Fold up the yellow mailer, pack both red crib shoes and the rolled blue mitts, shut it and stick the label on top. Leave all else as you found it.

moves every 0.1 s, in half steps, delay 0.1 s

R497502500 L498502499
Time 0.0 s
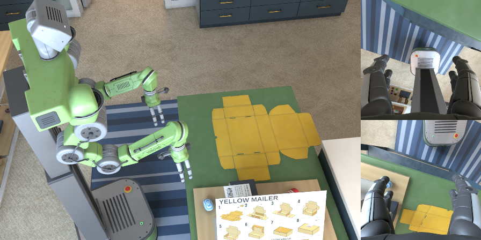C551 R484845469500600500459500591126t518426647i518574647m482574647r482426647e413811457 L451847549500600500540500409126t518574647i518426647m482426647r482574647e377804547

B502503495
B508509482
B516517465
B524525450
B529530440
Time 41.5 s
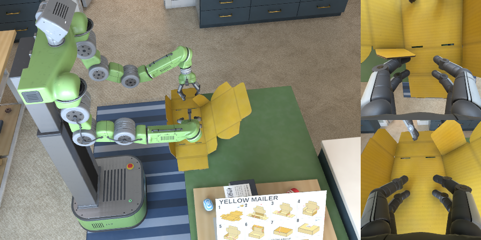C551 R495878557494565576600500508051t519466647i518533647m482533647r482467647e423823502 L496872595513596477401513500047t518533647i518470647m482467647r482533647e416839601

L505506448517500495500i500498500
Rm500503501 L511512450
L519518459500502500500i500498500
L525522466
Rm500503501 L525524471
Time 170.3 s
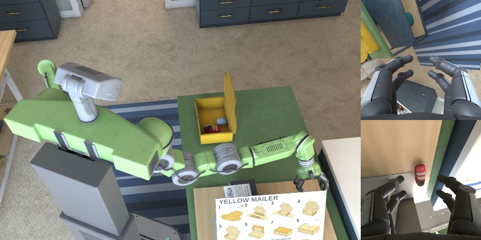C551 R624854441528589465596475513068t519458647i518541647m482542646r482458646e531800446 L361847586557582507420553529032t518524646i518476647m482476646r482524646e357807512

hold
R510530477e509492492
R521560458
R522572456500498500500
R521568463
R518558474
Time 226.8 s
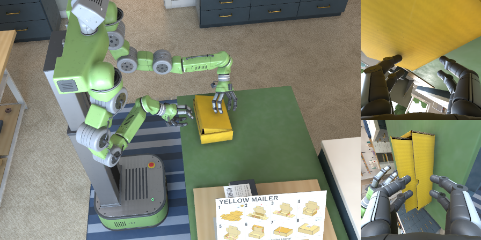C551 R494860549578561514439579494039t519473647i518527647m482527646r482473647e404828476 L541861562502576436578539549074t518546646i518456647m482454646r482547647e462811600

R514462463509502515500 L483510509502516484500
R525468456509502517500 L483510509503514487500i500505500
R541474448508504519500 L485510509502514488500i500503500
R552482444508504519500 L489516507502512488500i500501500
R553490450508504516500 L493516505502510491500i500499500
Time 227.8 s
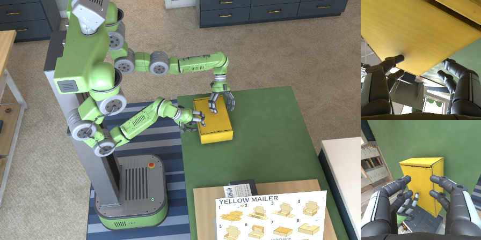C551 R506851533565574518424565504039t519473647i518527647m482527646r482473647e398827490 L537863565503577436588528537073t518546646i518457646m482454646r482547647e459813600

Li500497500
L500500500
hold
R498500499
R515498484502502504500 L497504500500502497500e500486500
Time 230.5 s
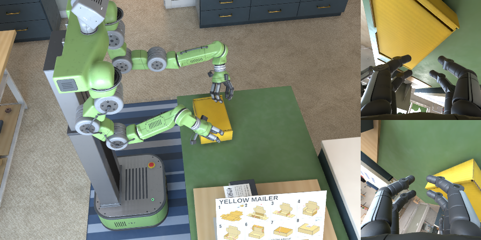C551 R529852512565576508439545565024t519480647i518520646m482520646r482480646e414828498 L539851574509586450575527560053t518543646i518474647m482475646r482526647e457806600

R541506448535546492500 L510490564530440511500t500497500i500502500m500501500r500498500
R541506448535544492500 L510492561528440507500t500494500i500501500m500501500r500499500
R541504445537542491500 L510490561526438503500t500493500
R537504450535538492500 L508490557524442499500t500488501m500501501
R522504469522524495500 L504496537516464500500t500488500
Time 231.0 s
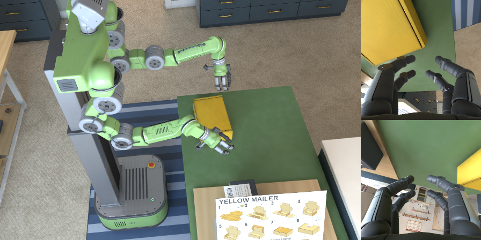C551 R541853498572570503477520595026t519479647i518521647m482521647r482480647e421829499 L543848593520596483527511596038t518535646i518481646m482481646r482519646e454803600

Lt500488500
L499500502501498498500t500492498i500513496m500512496r500487496
Lt500483493i500528487m500528487r500472487
Lt500498501i500498501m500498501r500502501
L497502500t500496500i500500501m500501500r500500501 B499500500
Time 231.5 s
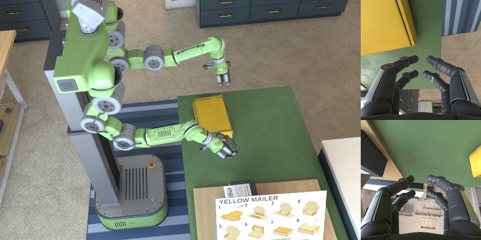C551 R544854494574568502487510599026t519479647i518521647m482521647r482480647e423829498 L544847598523597493511505599000t518513643i518498640m482494642r482506642e453803599

Lt500505504i500484507m500488504r500512505 B491502500
Lt500503501i500491503 B476504500
L492498501500500500500r500507502 B461506500
B453508500
B451509500
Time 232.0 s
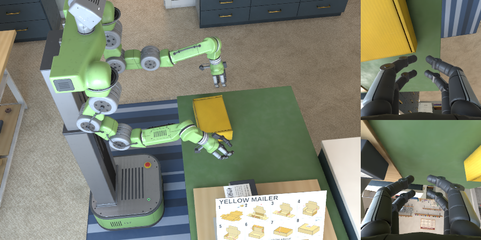C551 R536855494573568502487510599026t519479647i518521647m482521647r482480647e413829499 L536848598522597493511505599018t518518646i518483647m482483646r482517647e443803600

B457507500
B470505500
B488502500
hold
hold
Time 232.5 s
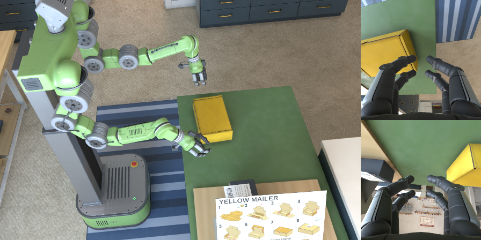C551 R514853496574567502487511599026t519479647i518521647m482521647r482480647e395829501 L513846600523597493511505599019t518518646i518482647m482482646r482518647e426802601

hold
hold
hold
hold
hold
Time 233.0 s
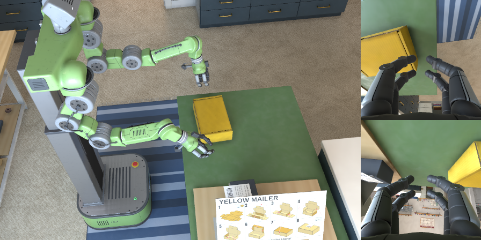C551 R515853496574568502487511599026t519479647i518521647m482521647r482480647e394829501 L515847600523597493511504599019t518518646i518482647m482482646r482518647e425803601

hold
hold
R517494462530526498500
R531484422559552493500
R527488404573556492500
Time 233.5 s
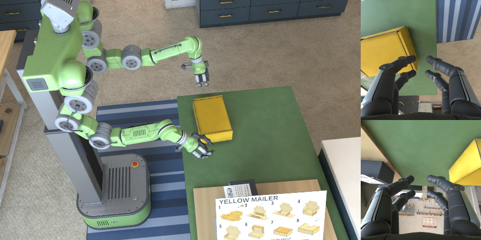C551 R519853491575567503501496600026t519479647i518521647m482521647r482480647e398829500 L516847600522597493511505599019t518518646i518482647m482482646r482518647e425803601

R517496401576552491500
R503500400576552491500
R490500400573554492500
R471500401572554493500
R460500402572554493500
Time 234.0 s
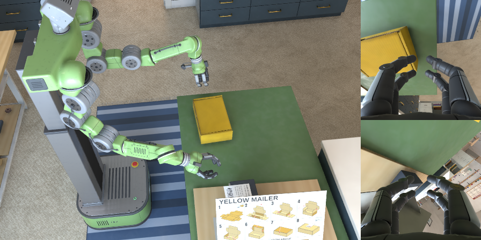C551 R521851464582557507542433561026t519479647i518521647m482521647r482480647e401828495 L516847600522597493511505599019t518518646i518482647m482482646r482518647e425803601

R453502404569554493500
R454502413563548494500
R471502446539530495500
hold
hold
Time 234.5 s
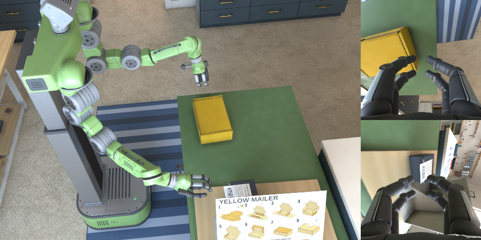C551 R511851443587550502550413501026t519479647i518521647m482521647r482480647e400827493 L515847600523597493511505599019t518518646i518482647m482482646r482518647e425803601

hold
R497500500500500500500
hold
R512508502
R536520503
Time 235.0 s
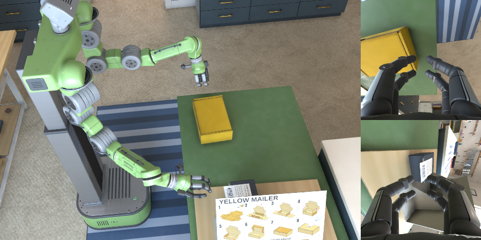C551 R512851443587550502550413501026t519479647i518521647m482521647r482480647e400827492 L515847600523597493511505599019t518518646i518482647m482482646r482518647e425803601

R549530503
R552530503
R543526504
R532520502
R524516501
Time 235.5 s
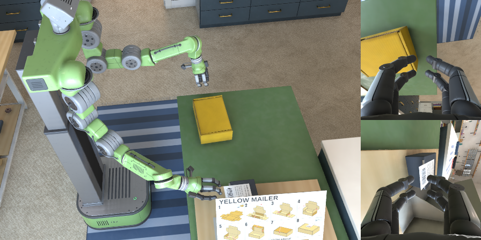C551 R524858443586550502550413501026t519479647i518521647m482521647r482480647e407828488 L516847600522597493511504599019t518518646i518482647m482482646r482518647e425803601

R523514500
R524514501
R523516503
R519512502
hold
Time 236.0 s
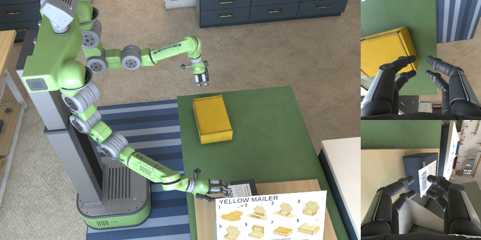C551 R531862444586550502550414501026t519479647i518521647m482521647r482480647e413827485 L515847600523597493511504599019t518518646i518482647m482482646r482518647e425803601

hold
hold
hold
hold
R497500500
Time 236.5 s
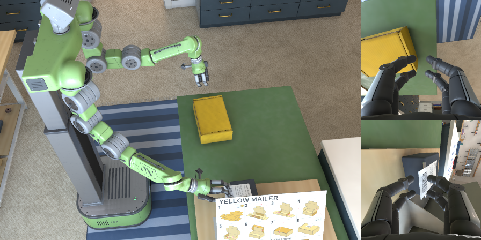C551 R532862444587550502550413501026t519479647i518521647m482521647r482480647e414827485 L515847600522597493511504599019t518518646i518482647m482482646r482518647e425803601

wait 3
Rt500505500i500495500m500495500r500505500
hold
Rt500505500i500495500m500494500r500505500
Rt500505500i500495500m500494500r500505500
Rt500505500i500495500m500494500r500505500
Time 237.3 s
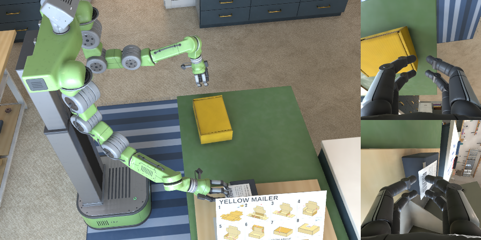C551 R532862443587550502550413501016t519484647i518516647m482516647r482484647e413827485 L515847600522597493511504599019t518518646i518482647m482482646r482518647e425803601

Rt500505500i500495500m500494500r500505500
Rt500505500i500495500m500494500r500505500
Rt500505500i500495500m500494500r500505500
Rt500505500i500495500m500494500r500505500
Rt500505500i500494500r500505500
